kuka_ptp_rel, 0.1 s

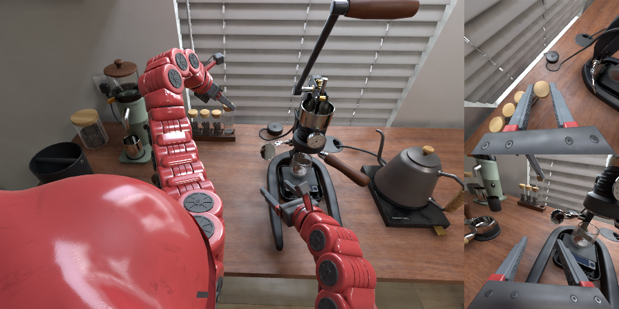R joints -31 8 -9 30 18 -28 149, 522 300 98, 37 85 -38, 92 -39 3, 60. L joints 29 26 21 14 -129 36 -43, 621 600 183, 65 -2 -76, -4 -100 -1, 33. Torso joints 515. Camera 140 63 636, 49 53 -69, 73 -68 0

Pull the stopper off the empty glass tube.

R: PTP_REL {A1 -0.99, A2 0.57, A3 -0.36, A4 -0.70, A5 -1.39, A6 0.37, A7 0.80}
L: PTP_REL {A1 1.41, A2 -1.74, A3 1.79, A4 2.12, A5 8.14, A6 -0.19, A7 5.23}
L: GRIP(0.2)
